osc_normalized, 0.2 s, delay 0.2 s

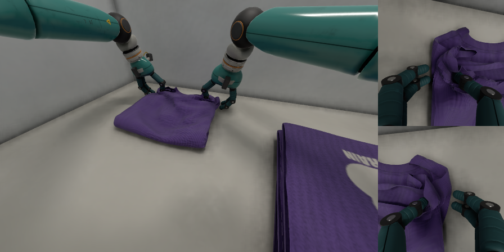R 633 -10 25, 32 18 -93, -5 -98 -21, 44, tips 0 -32 146, 12 30 147, -12 27 146. L 677 240 25, 26 -26 -93, -22 -96 20, 42, tips 0 31 145, 12 -30 146, -12 -27 146. Base. Head 10 38. Camera 192 15 247, 78 14 -62, 17 -99 0

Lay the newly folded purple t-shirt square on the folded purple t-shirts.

[-0.005, 0.002, -0.003, 0.000, 0.000, 0.000, 0.98, 0.000, 0.120, -0.046, 0.000, -0.092, -0.026, 0.000, -0.094, -0.032, 0.000, -0.004, -0.005, 0.000, 0.000, 0.000, 0.97, 0.000, -0.121, -0.046, 0.000, 0.095, -0.032, 0.000, 0.092, -0.031, 0.000, 0.000, 0.000, 0.000, 0.000]
